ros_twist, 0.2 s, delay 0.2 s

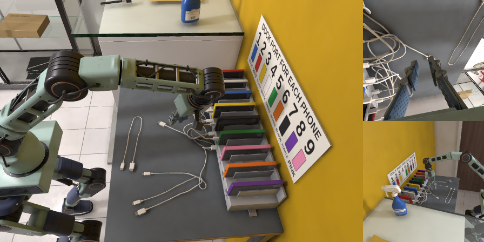R 569 75 94, -28 31 -91, -92 -35 17, 25. Base. Camera 503 -477 802, 9 61 -79, 99 -10 4

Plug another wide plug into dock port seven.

twist: {linear: {x: -0.053, y: 0.064, z: -0.061}, angular: {x: 0.10, y: -0.23, z: 1.05}}
gripper: {position: 0.025}
cmd_vel: {linear: {x: 0.000, y: 0.000}, angular: {z: 0.00}}
